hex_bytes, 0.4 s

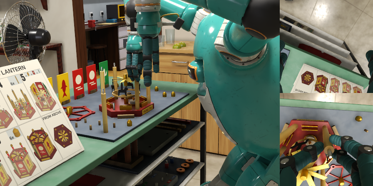R -23 291 1329, -2 100 -6, -39 -7 -92, 4, tips 0 -12 145, 12 13 147, -12 6 146. L 17 191 903, 0 100 -1, -9 -1 -100, 126, tips 0 75 145, 12 -74 147, -12 -74 147. Base. Camera 445, -1 26 97, 100 4 0

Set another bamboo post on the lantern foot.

80180378A800800800CBC8007558068008AB7F98008F17FF800800800800800800000800800800800800800800800800800800800
